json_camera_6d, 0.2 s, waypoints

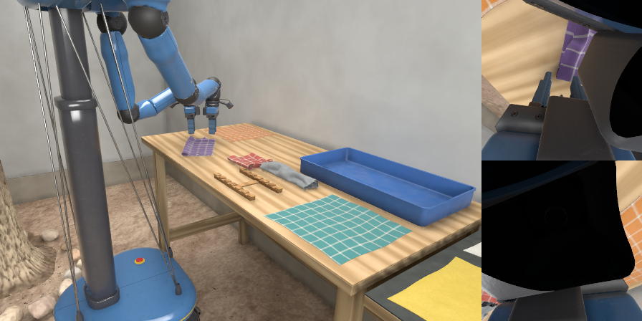R -139 -148 1741, -3 94 33, 8 -33 94, 40. L -244 -151 1754, 2 94 33, 5 33 -94, 38. Base. Camera 478, 1 -95 -32
{"right": {"position": [-0.139, -0.148, 1.741], "rotation": [-0.997, -0.051, 0.065, 0.078, -0.326, 0.942], "gripper": 0.040}, "left": {"position": [-0.244, -0.151, 1.754], "rotation": [0.998, -0.039, 0.041, 0.052, 0.326, -0.944], "gripper": 0.038}, "base": [0.000, 0.000, 0.000]}

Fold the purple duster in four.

{"right": {"position": [-0.141, -0.148, 1.746], "rotation": [-0.998, -0.046, 0.035, 0.048, -0.329, 0.943], "gripper": 0.040}, "left": {"position": [-0.244, -0.149, 1.753], "rotation": [1.000, -0.013, -0.010, -0.005, 0.329, -0.944], "gripper": 0.038}, "base": [0.000, 0.000, 0.000]}
